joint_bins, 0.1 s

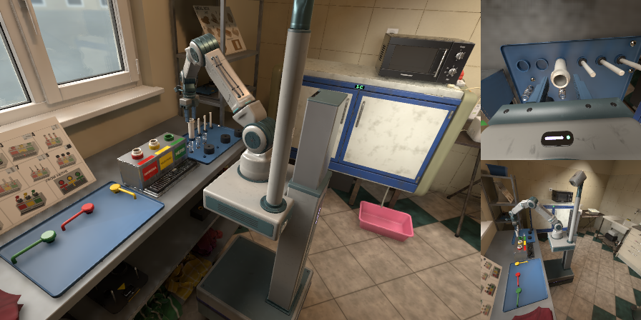R joints 5 43 -26 87 22 55 -42, 593 -224 935, 0 0 -100, 6 -100 0, 48. Torso joints 526. Base. Camera -289 777 1483, 41 -74 -52, -86 -51 5

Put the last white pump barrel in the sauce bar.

128 128 128 128 128 128 128 110 128 128 128 128
